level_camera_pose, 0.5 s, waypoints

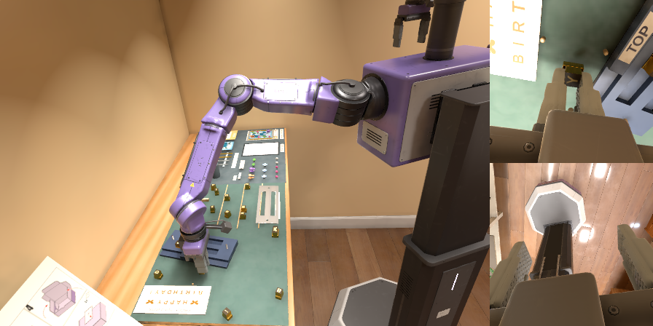R 579 230 1166, 0 100 0, 96 0 27, 94. L -198 675 597, 0 100 0, 8 0 100, 15. Base. Camera 729, -6 50 86, 99 11 0
R645558541500600500596500527094 L451669399500600500508500600015 B500500500

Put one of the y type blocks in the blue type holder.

R645558542500600500596500527094 L451662417500600500529500596000
